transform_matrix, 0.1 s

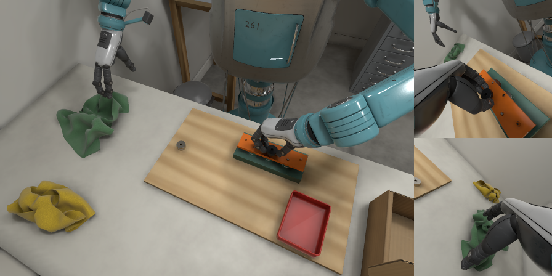R 419 -373 129, 0 0 -100, 98 -18 0, 96, tips 15 -12 123, 21 106 124, 4 106 125. L 516 79 82, 0 1 -100, 32 95 1, 21, tips 15 -29 124, 21 -65 125, 4 -65 125. Base. Camera 852 28 592, -53 -19 -83, -27 96 -5
right matrix: 0.182 0.983 0.003 0.419 0.983 -0.182 0.000 -0.373 0.001 0.003 -1.000 0.129; gripper: 0.096; thumb: 0.015 -0.012 0.123; index: 0.021 0.106 0.124; middle: 0.004 0.106 0.125
left matrix: -0.946 0.323 0.003 0.516 0.323 0.946 0.012 0.079 0.001 0.013 -1.000 0.082; gripper: 0.021; thumb: 0.015 -0.029 0.124; index: 0.021 -0.065 0.125; middle: 0.004 -0.065 0.125
base: 0.000 0.000 0.000

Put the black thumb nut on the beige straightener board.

right matrix: 0.182 0.983 0.002 0.419 0.983 -0.182 -0.001 -0.373 0.000 0.002 -1.000 0.129
left matrix: -0.990 -0.142 -0.001 0.517 -0.142 0.990 0.004 0.079 0.000 0.004 -1.000 0.081; gripper: 0.006; thumb: 0.016 -0.040 0.121; index: 0.021 -0.056 0.122; middle: 0.004 -0.063 0.124
